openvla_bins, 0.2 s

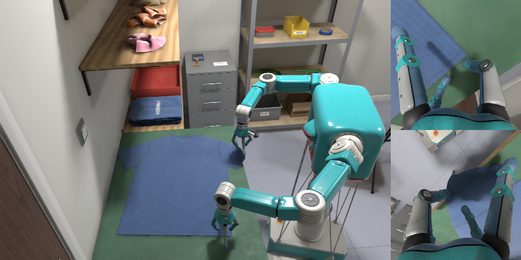R 253 80 1615, 4 79 61, -100 6 -1, 36, tips 0 -25 123, 92 0 112, 0 24 123, -92 0 112. L 121 407 1208, 5 79 61, 100 -2 -6, 36, tips 0 25 123, 94 0 111, 0 -24 123, -94 0 111. Base. Camera 1112, -4 -79 -61

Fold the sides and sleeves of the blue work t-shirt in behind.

130 133 131 128 134 123 73 128 128 128 128 128 128 128 128 128 128 128 128 128 133 133 128 128 128 72 128 128 128 128 128 128 128 128 128 128 128 128 128 128 128
